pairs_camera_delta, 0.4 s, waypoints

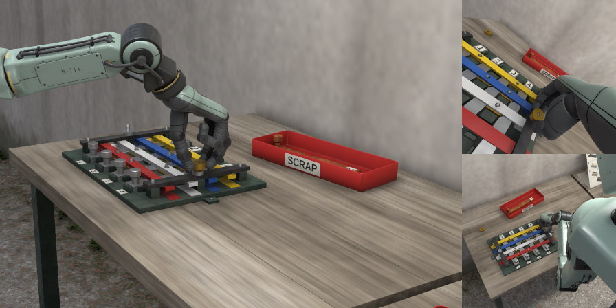R -64 13 1451, -1 95 30, 84 -15 52, 22, tips 13 35 148, 31 75 149, 8 77 150, -13 52 67. Base. Camera 501, 1 -95 -30

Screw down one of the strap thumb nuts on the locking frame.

position x=+1 y=+0 z=+0 rotation rx=-0.3 ry=+25.5 rz=+7.5 grip=-18 thumb thumb_x=+15 thumb_y=+25 thumb_z=-8 index index_x=-2 index_y=-10 index_z=-4 middle middle_x=-1 middle_y=-13 middle_z=-5 ring ring_x=+0 ring_y=+0 ring_z=+0 | base forward=+0 left=+0 turn_left=+0.0
